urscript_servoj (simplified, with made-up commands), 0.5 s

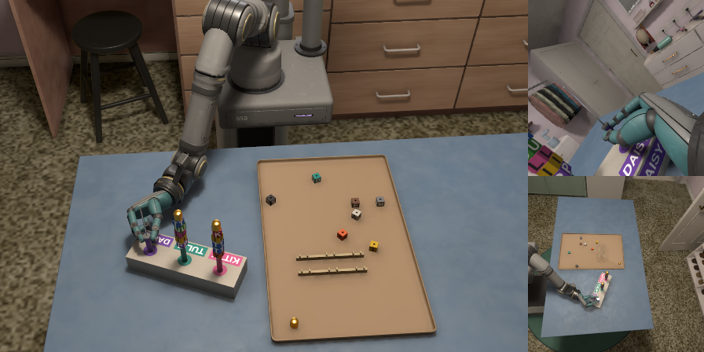R joints 17 51 -10 105 6 -63 97, 603 -248 919, 99 13 -1, 13 -99 -5, 3, tips 13 27 105, 13 47 106, 6 38 52. Torso joints 515. Base. Camera 1371 -81 1852, -70 5 -71, 8 100 0
servoj([0.2929, 0.8874, -0.1801, 1.8388, 0.1108, -1.0936, 1.6948])
rq_move(245)
set_thumb([0.013, 0.027, 0.105])
set_index([0.013, 0.047, 0.106])
set_middle([0.006, 0.038, 0.052])
set_torso([0.515])
set_base([0.000, 0.000, 0.0000])

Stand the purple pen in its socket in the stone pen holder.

rq_move(204)
set_thumb([0.012, 0.017, 0.104])
set_index([0.012, 0.059, 0.105])
set_middle([0.006, 0.037, 0.056])
